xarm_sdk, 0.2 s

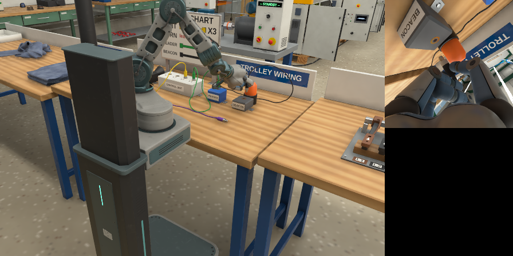R 577 -119 973, 83 -17 -53, 54 1 84, 0, tips 0 22 127, 15 0 156, 0 -18 95, -14 0 156. Base. Camera -719 -719 1468, 73 51 -46, 58 -82 0
arm.set_servo_cartesian([577.1, -118.6, 972.7, 122.3, 6.0, 82.0])
arm.set_gripper_position(0)
arm.move_thumb(0.0, 22.5, 127.2)
arm.move_index(14.8, 0.0, 156.2)
arm.move_middle(0.0, -17.9, 95.1)
arm.move_ring(-14.3, 0.0, 155.8)
base.move(0.0, 0.0, 0.0)

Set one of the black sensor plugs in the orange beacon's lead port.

arm.set_servo_cartesian([575.6, -109.6, 957.8, 121.7, 4.8, 81.9])
arm.move_thumb(0.0, 28.9, 120.0)
arm.move_index(-5.1, 0.0, 144.3)
arm.move_middle(0.0, -23.5, 97.1)
arm.move_ring(5.3, 0.0, 144.1)
base.move(-0.1, 0.0, 0.0)
